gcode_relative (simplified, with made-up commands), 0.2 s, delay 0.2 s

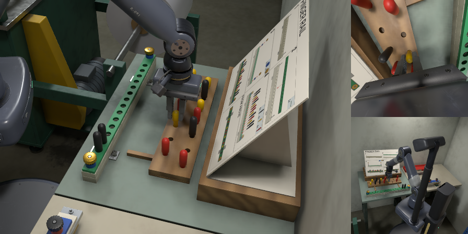R 543 -58 62, 1 0 -100, -92 40 -1, 17. Base. Camera 389 -804 745, 15 72 -67, 99 -16 4

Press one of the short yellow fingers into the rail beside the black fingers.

G91 G1 X-34.8 Y-6.2 Z13.0 A0.0 B0.0 C0.0 S8.4
